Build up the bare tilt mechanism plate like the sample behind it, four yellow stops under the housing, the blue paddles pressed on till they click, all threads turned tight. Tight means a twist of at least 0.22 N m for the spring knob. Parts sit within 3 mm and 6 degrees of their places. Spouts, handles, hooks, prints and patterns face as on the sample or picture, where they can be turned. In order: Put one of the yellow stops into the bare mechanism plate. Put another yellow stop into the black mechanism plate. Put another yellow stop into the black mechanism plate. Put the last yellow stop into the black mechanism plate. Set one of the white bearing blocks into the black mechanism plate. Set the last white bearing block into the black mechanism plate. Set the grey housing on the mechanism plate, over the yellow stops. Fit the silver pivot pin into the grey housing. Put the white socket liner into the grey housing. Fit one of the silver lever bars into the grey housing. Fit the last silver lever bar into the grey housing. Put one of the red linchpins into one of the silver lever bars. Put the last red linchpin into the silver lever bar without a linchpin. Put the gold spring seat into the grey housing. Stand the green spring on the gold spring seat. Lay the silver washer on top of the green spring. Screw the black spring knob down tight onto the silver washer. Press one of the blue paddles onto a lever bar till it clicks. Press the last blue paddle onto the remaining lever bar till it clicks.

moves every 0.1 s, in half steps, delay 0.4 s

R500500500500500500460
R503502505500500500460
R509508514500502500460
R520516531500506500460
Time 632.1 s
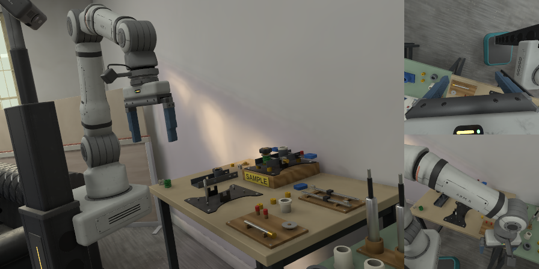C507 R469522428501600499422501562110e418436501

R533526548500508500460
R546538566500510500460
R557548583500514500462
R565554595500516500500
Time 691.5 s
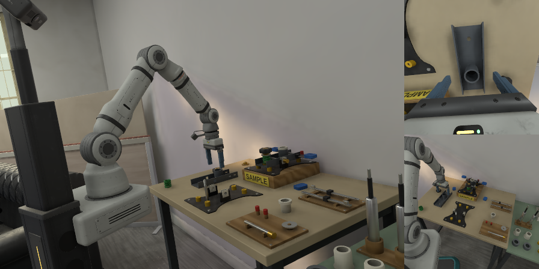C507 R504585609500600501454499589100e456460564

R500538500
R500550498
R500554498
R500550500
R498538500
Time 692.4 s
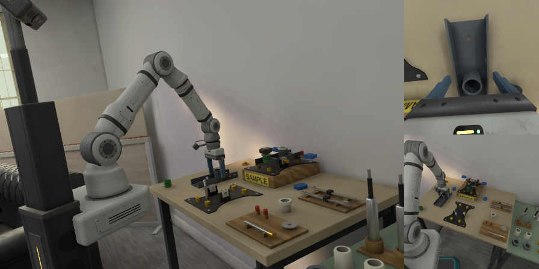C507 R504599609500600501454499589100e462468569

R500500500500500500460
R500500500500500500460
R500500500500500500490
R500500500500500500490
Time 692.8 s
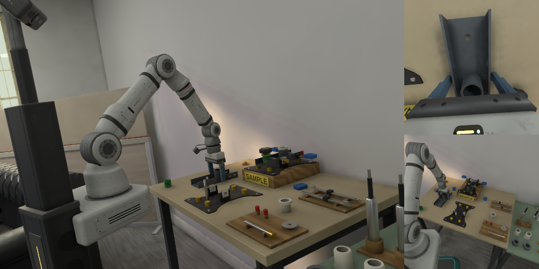C507 R504601609500600501454499589085e462469570

R500498500500500500490
R500488500
R500476498
R501452494
R501430486
R502414468
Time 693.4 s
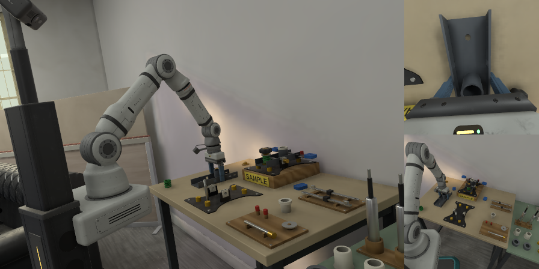C507 R504601609500600501454499589078e462469570

R505416444
R509432416
R511450394
R512460382
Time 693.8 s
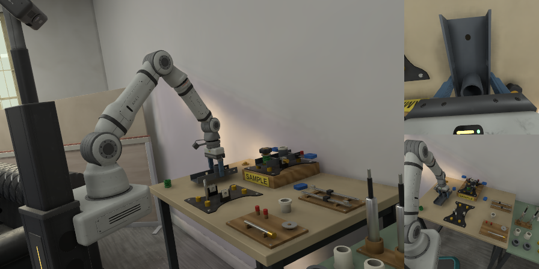C507 R504591607500600501453499588078e458461564

R513464376500498500500
R513466374
R513466376
R510468388
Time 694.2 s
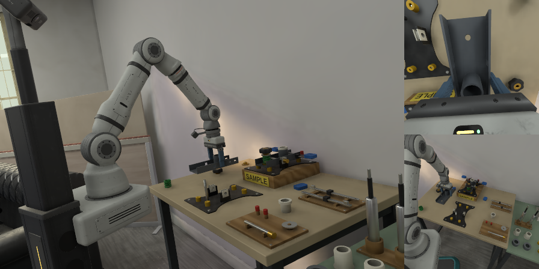C507 R506579588500600501453499588078e454451549

R509474404
R508492430498498500500
R506512452
R503520476
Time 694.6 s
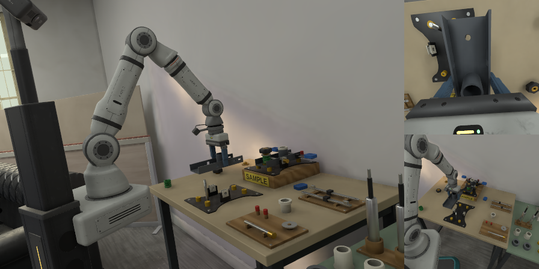C507 R509573562501600502453499588078e450446536

R500518490
R498508498
hold
R500494500
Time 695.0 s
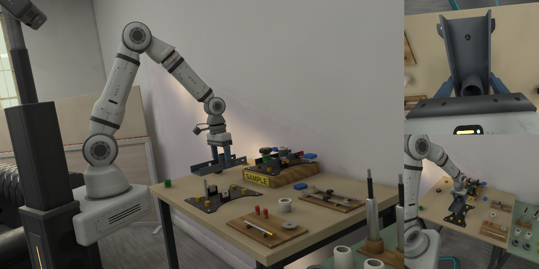C507 R511573550501600501452500588078e450445531

hold
hold
R498500500
R498508500500500502500
R498512500
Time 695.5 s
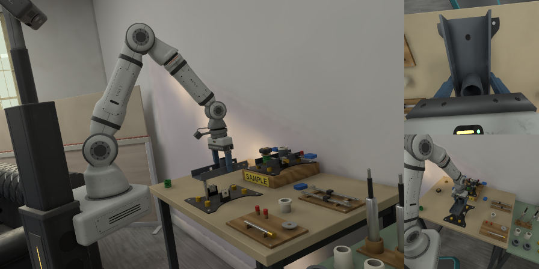C507 R511576548501600501452500588078e452446531

R500514500
R498524500
R500534500
R500540500
R498538500
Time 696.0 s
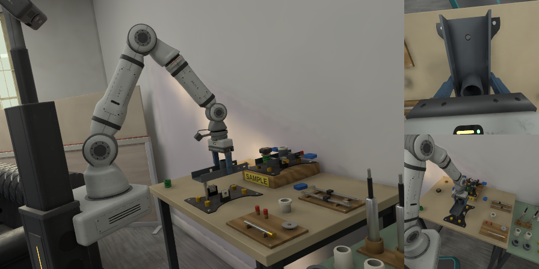C507 R511578548500600501452500588078e455448532

R500530500
R500518500
hold
hold
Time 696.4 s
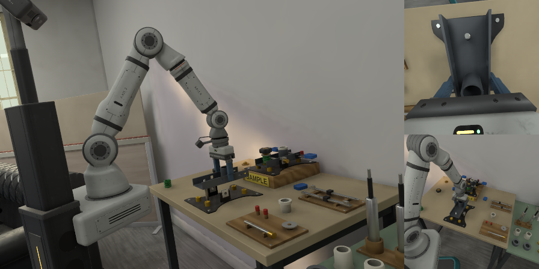C507 R511587548500600500452500588078e461452534

R498494500
hold
R500496498
R500500498
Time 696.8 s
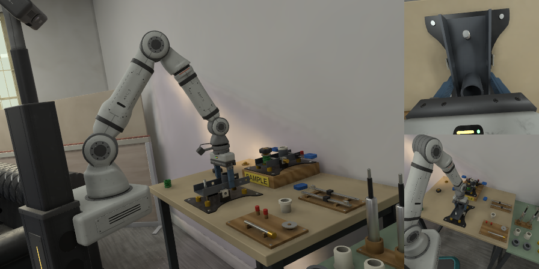C507 R511591548500600501452500588078e463453534

R500506500
R498514500
R498516500
R498512500
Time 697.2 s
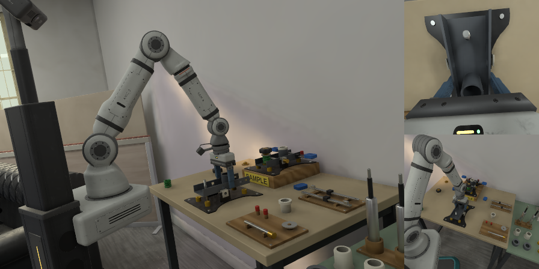C507 R511592548501600501452500588078e464454534

R500506500
hold
hold
R498496500
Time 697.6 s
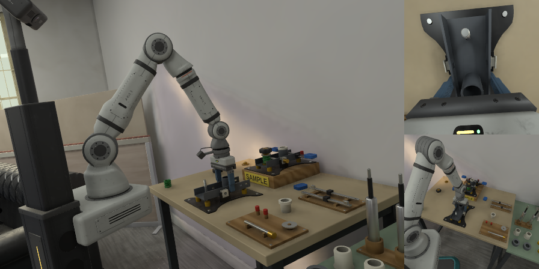C507 R511596548501600501452500588078e466456535

hold
R498500500500500500510
hold
hold
hold
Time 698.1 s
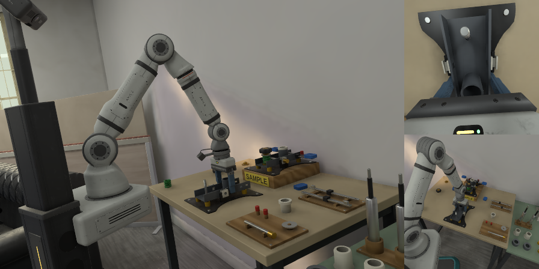C507 R511596548501600501452500588078e467456535

R500498500
R500490500
R500478500
R498462500
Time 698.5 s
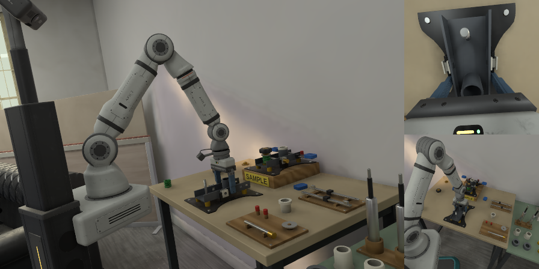C507 R511596548501600501452500588088e467456535

R500450500
R500444498
R501444494500504500460
R504456478500510500460
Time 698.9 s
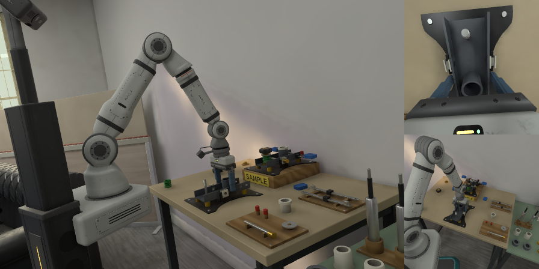C507 R511592548501600501452500588088e464454535

R508470461500516500460
R515488436500528502460
R521502416500538500460
R523512396500546500466
